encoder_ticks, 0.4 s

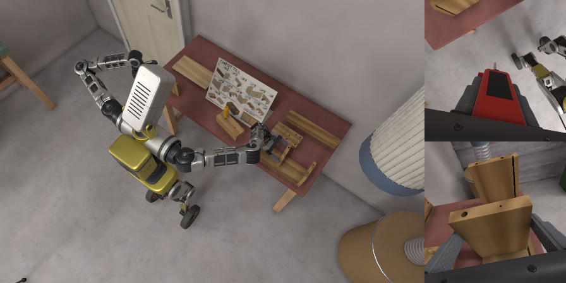R joints 85 49 -124 74 44 -89 -47, 477 -542 125, 1 -87 -48, -100 -2 1, 100. L joints 100 76 -80 131 105 -103 14, 307 284 311, 0 0 -100, -68 -73 0, 42. Torso joints 475. Base. Camera -246 -602 1580, 34 27 -90, 58 -81 -2
3013,2607,638,2896,2550,1038,1508,100,3186,2913,1142,3534,3248,871,2204,42,475,0,0,2048

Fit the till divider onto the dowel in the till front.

3008,2610,637,2881,2554,1054,1493,90,3187,2907,1143,3532,3250,868,2208,32,475,0,0,2048
